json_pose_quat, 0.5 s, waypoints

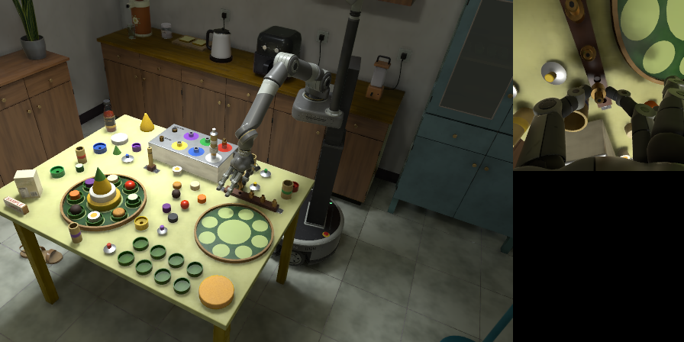R 307 637 926, 3 6 -100, 50 87 6, 22, tips 0 -24 176, 30 114 166, 0 21 178, -30 114 166. Base. Camera -55 2080 2133, 16 -78 -60, -96 -25 8
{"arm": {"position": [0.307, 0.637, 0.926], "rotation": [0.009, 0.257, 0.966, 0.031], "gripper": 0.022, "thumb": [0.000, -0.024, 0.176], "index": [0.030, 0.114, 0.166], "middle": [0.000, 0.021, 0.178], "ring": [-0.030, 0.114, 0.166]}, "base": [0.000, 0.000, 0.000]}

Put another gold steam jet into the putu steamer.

{"arm": {"position": [0.341, 0.604, 1.032], "rotation": [0.010, 0.281, 0.959, 0.030], "gripper": 0.007, "thumb": [0.000, -0.015, 0.172], "index": [0.030, 0.103, 0.172], "middle": [0.000, 0.007, 0.173], "ring": [-0.030, 0.104, 0.172]}}
